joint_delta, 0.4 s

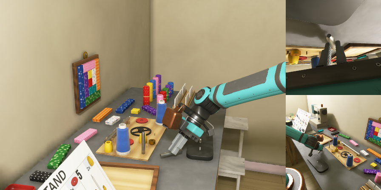R joints 20 -16 133 45 62 -100, 504 -14 36, 34 54 -77, -85 53 0, 13. Base. Camera 30 867 572, 54 -78 -31, -82 -57 0

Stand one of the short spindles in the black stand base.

R437517373135610776487 B500500500
